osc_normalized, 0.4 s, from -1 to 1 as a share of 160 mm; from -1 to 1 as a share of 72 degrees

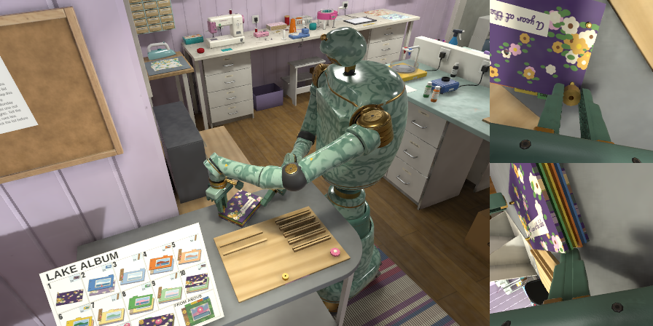R 423 133 20, 69 48 -54, -44 -31 -84, 0. L 594 160 56, 0 -1 -100, 64 77 -1, 19. Base. Camera 566 1094 936, -7 -81 -59, -99 13 -7

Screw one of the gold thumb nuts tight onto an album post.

[0.000, 0.000, 0.000, 0.000, 0.000, 0.000, 1.00, -0.020, 0.018, -0.018, 0.000, 0.000, 0.000, 1.00, 0.000, 0.000, 0.000]
